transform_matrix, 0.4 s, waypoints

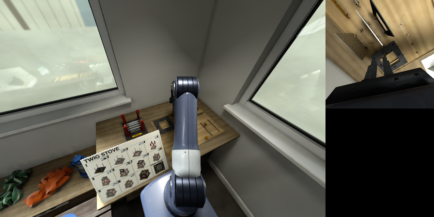R 576 -257 177, -1 0 -100, -94 34 1, 19. Base. Camera 16 117 813, 66 -31 -69, -43 -90 0
matrix: -0.339 -0.941 -0.006 0.576 -0.941 0.339 0.003 -0.257 -0.001 0.006 -1.000 0.177; gripper: 0.019
base: 0.000 0.000 0.000

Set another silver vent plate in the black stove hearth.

matrix: -0.004 -1.000 -0.005 0.551 -1.000 0.004 -0.002 -0.335 0.003 0.005 -1.000 0.172
